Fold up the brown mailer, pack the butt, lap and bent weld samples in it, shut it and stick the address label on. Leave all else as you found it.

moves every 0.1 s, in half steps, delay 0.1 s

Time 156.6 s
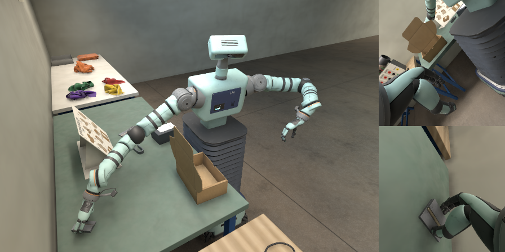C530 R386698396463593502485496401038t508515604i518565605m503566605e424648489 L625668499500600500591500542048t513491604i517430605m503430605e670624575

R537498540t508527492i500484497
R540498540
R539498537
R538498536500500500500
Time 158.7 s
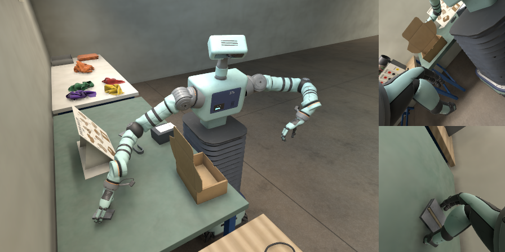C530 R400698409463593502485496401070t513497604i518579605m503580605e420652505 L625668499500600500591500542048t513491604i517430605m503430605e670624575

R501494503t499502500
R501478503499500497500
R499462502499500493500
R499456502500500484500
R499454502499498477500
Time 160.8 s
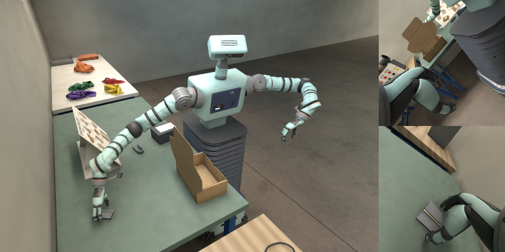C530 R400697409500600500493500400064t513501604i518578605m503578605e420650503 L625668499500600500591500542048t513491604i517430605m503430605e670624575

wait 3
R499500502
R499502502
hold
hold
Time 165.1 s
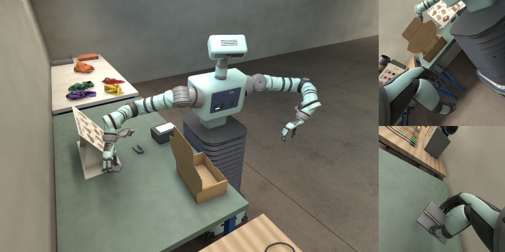C530 R408660443500600500485500401037t512514605i518564605m503565605e412635535 L625668499500600500591500542048t513491604i517430605m503430605e670624575

R510470549e503480540
R503484524
R501492507
hold
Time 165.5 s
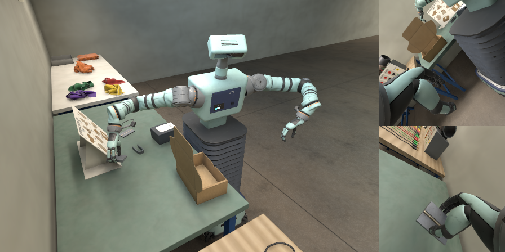C530 R410655451500600500483500401038t512514605i518563605m503564605e413632545 L625668499500600500591500542048t513491604i517430605m503430605e670624575

hold
hold
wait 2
R500496504
hold
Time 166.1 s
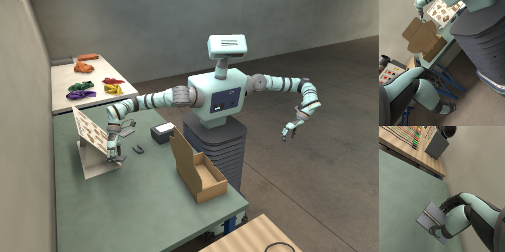C530 R410655451501600500483500401038t512514605i518563605m503564605e413631544 L625668499500600500591500542048t513491604i517430605m503430605e670624575

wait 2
R501490503e495472509 L501492503
R500476504e490426515 L501476503e496480503
R500460504e485398515 L500460504498500499500e495466504
R500456504e485398510 L500458504e494464503
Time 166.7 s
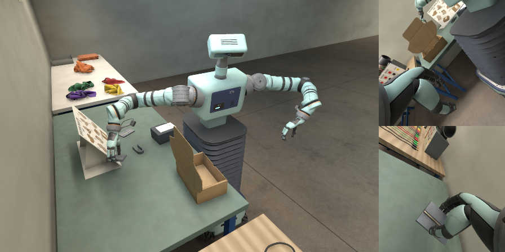C530 R410652451501600500483500401038t512513605i518563605m503564605e411618547 L625664499500600500591500542048t513491604i517430605m503430605e669620576

R501464503e488416505 L501468503e494472499
R502478501e493440501 L502482501502500501500e496482498
Re498474499 L500498500
hold
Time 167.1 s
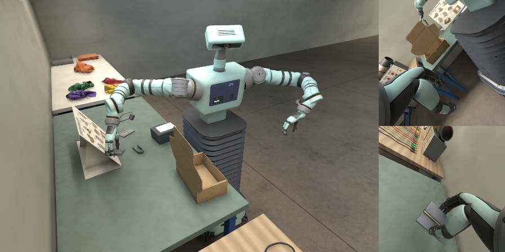C530 R410647451501600500483500401038t512513605i518563605m503564605e409605548 L625659499500600500591500542048t513491604i517430605m503430605e668616576

hold
R501494503
hold
B500501498
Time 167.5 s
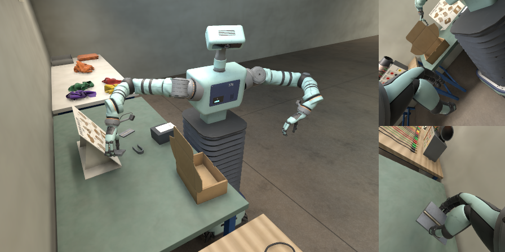C530 R410647451501600500483500401038t512513605i518563605m503564605e409605548 L625659499500600500591500542048t513491604i517430605m503430605e668616575

B501503492
B503506484
B505509475
B506512467
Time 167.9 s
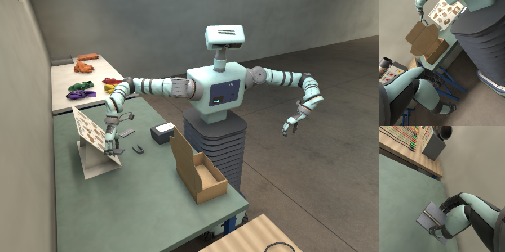C530 R408647454501600500481500402038t512513605i518563605m503564605e411605551 L624659497500600500592500540048t513491604i517430605m503430605e670616572

B507515460
B508517453
B510520447
B511522440
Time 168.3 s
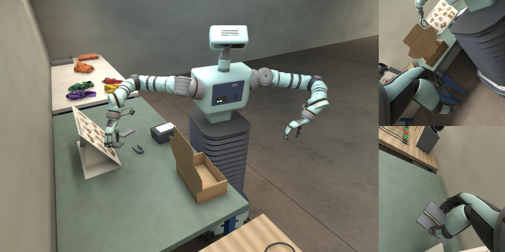C530 R404647470501600500469500405038t512513605i518563605m503564605e417605565 L623659486500600500596500528048t513491604i517430605m503430605e677616555

B512524435
B514525430
B515527426
B514528424
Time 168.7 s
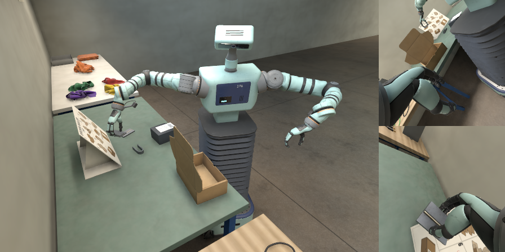C530 R400647500501600500448500414038t512513605i518563605m503564605e437605593 L617659466500600500600500506048t513491604i517430605m503430605e686616517

B515529421
B516529420
B516529419
B515529419
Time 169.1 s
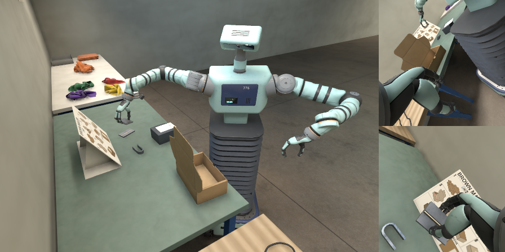C530 R403647529500600500431500427038t512513605i518563605m503564605e456605609 L608659449500600500599500485048t513491604i517430605m503430605e686616489

B515529420
B515528423
B515527426
B514526430
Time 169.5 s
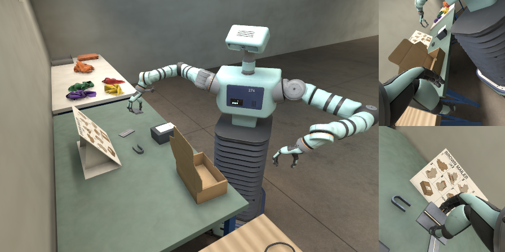C530 R413647560500600499416500446038t512513605i518563605m503564605e484605625 L593659433500600500592500461048t513491604i517430605m503430605e679616452

B512524433
R500496500502500501500 B511522438
R501496503 B510520445
B509518451
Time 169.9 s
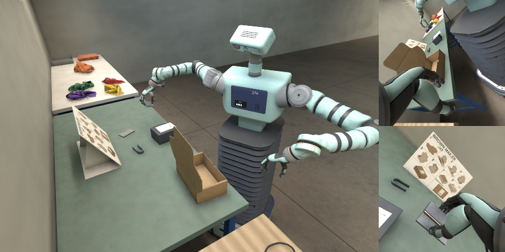C530 R428647583500600500406500465038t512513605i518563605m503564605e511605633 L577659422500600500582500443048t513491604i517430605m503430605e665616423

B508516458
B507513465
B505510473
B503507481
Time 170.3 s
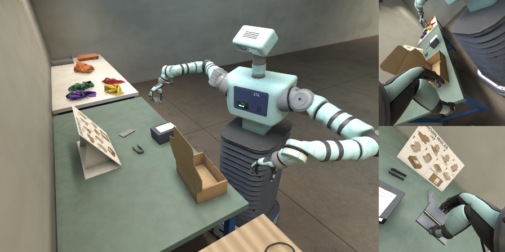C530 R440647597500600500403500478038t512513605i518563605m503564605e528605635 L566659417500600500574500432048t513491604i517430605m503430605e653616406

B502504489
hold
R501496503
hold
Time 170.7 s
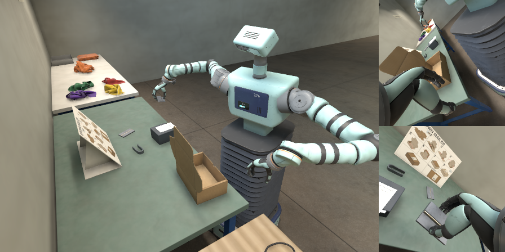C530 R443647600500600500402500482038t512513605i518563605m503564605e534605635 L563659416500600500571500430048t513491604i517430605m503430605e650616402

L503498499
hold
hold
hold
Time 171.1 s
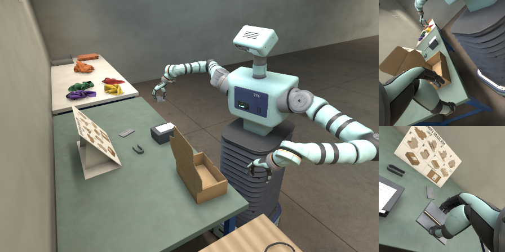C530 R443647601500600500402500481038t512513605i518563605m503564605e533605635 L563659416500600500571500430048t513491604i517430605m503430605e650616402

hold
R484516466500486500500e465542493
R464536431500470500500e439590483
R455544419500464500500e425594471 Le500502500
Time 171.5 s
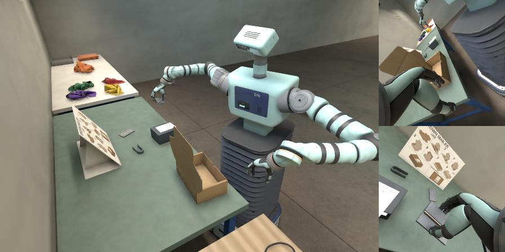C530 R439651593500600500404500471038t512513605i518563605m503564605e526614633 L563659416500600500571500430048t513491604i517430605m503430605e650616402

R456544417500464500500e427564468
R462538418499466502500
R470536420499466502500
R485530422499464502500
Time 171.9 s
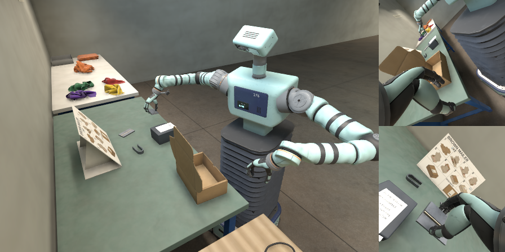C530 R430661577501600500414501449038t512513605i518563605m503564605e514623628 L563659416500600500571500430048t513491604i517430605m503430605e650616402

R500524423499464502500
R520516424499464502500
R538508425499464502500
R553502426498464499500
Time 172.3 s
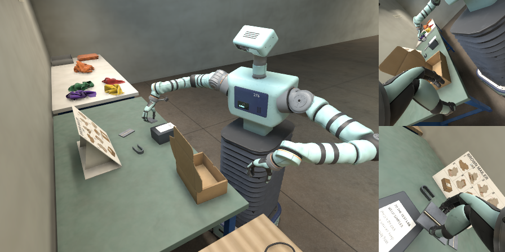C530 R431667560500600501431500427038t512513605i518563605m503564605e504626623 L563659416500600500571500430048t513491604i517430605m503430605e650616402

R562498426498462499500e486510488
R564498427498462499500
R564498427498462499500
R564498427498464499500
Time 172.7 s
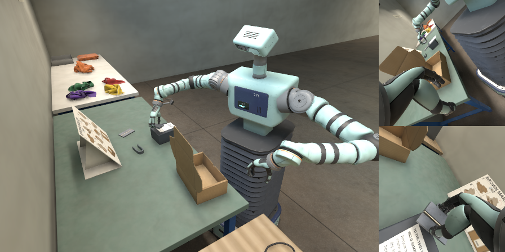C530 R443668544500600500454500411038t512513605i518563605m503564605e501627620 L563659416500600500571500430048t513491604i517430605m503430605e650616402

R564498427500464500500
R565498426500466500500
R566498427498472499500t505531490i499481495e464506470
R570496428498482499500e466512466
